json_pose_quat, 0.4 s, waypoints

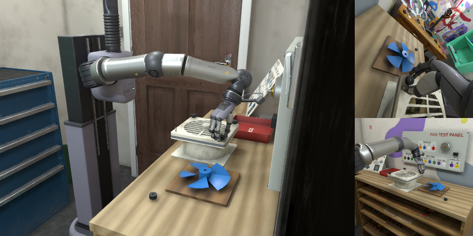R 596 -177 108, 0 0 -100, -46 -89 0, 27, tips 13 19 105, 19 60 105, 5 59 105, -8 34 55. Base. Camera 803 -1007 463, -38 86 -33, 91 41 0
{"arm": {"position": [0.596, -0.177, 0.108], "rotation": [0.000, 0.971, -0.237, 0.000], "gripper": 0.027, "thumb": [0.013, 0.019, 0.105], "index": [0.019, 0.060, 0.105], "middle": [0.005, 0.059, 0.105], "ring": [-0.008, 0.034, 0.055]}, "base": [0.000, 0.000, 0.000]}

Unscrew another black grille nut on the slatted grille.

{"arm": {"rotation": [0.000, 0.973, -0.233, 0.000], "gripper": 0.016, "thumb": [0.013, 0.025, 0.105], "index": [0.019, 0.055, 0.105], "middle": [0.005, 0.054, 0.105]}}
